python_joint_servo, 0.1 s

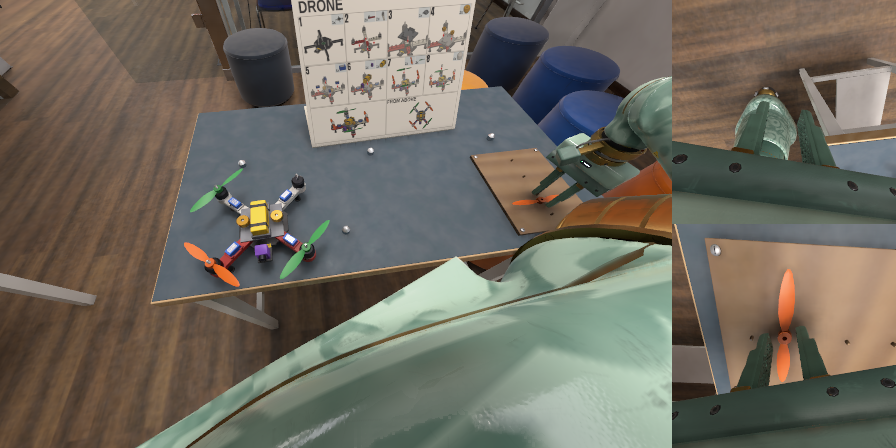R joints 135 133 -111 116 120 -133 -53, 192 -590 33, 0 0 -100, 100 -7 0, 27. L joints 82 87 -64 124 134 -120 -54, 375 403 123, 0 0 -100, 75 -67 0, 33. Torso joints 277. Base. Head -29 60. Camera 150 -32 434, 44 -24 -87, -48 -88 0
right.servo_j([2.357, 2.328, -1.934, 2.018, 2.098, -2.317, -0.927])
right.gripper.move(0.027)
left.servo_j([1.425, 1.512, -1.113, 2.159, 2.343, -2.095, -0.940])
left.gripper.move(0.033)
torso.move(0.277)
base.move(0.000, 0.000, 0.000)
head.move(-0.498, 1.050)

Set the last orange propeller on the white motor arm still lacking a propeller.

right.servo_j([2.393, 2.347, -1.969, 2.020, 2.059, -2.323, -0.934])
head.move(-0.496, 1.049)
